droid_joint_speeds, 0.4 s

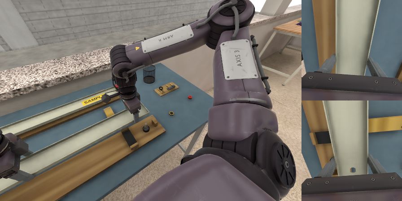R joints -50 136 48 114 -68 20 70, 449 -224 75, 1 0 -100, 99 -12 1, 80. L joints 119 34 -120 101 -73 21 57, 495 170 75, 0 0 -100, 99 -11 0, 80. Torso joints 770. Base. Camera 118 -54 525, 53 -47 -70, -66 -75 0

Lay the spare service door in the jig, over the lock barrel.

[0.13, -0.19, 0.00, 0.49, -0.02, -0.10, 0.28, 0.36, 0.05, 0.29, 0.07, 0.54, -0.06, -0.14, 0.24, 0.36, 0.000, 0.000, 0.000, 0.000]
